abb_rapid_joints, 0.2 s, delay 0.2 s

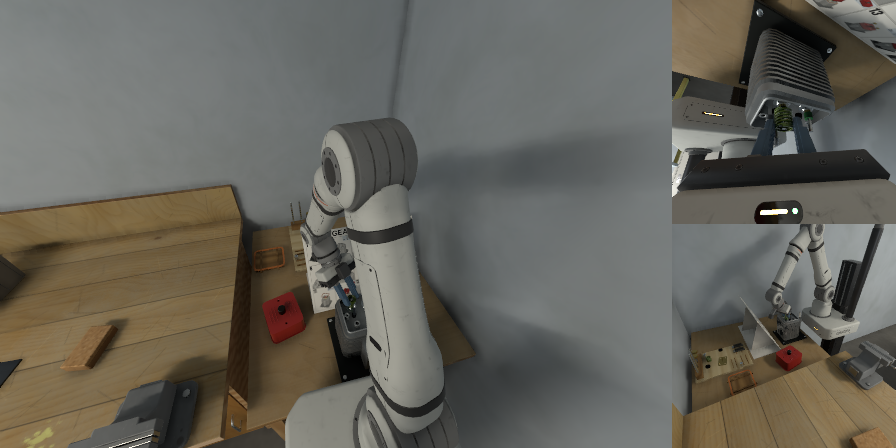R joints -12 24 124 -14 70 -12, 356 12 197, -53 -34 -77, 54 -84 0, 26. Torso joints 523. Base. Camera 7 132 785, 75 -16 -64, -21 -98 0
MoveAbsJ [-11.9,23.8,124.2,-13.6,70.0,-11.7], vmax, fine, tool0;
g_MoveTo 26.3;
Set_torso [523.1];
Set_base [0.0,0.0,0.0];

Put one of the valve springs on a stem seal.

MoveAbsJ [-11.9,25.5,124.5,-13.8,67.8,-11.2], vmax, fine, tool0;
g_MoveTo 0.0;
